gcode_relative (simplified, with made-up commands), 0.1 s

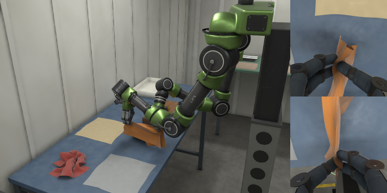R 393 52 987, 1 -1 -100, -2 -100 1, 0, tips 0 -6 145, 12 5 146, -12 7 146. L 574 46 985, 0 1 -100, -2 -100 -1, 0, tips 0 6 141, 12 -10 145, -12 -9 145. Base. Camera -72 1237 1690, 38 -84 -38, -91 -41 -1

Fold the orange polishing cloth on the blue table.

G4 P0
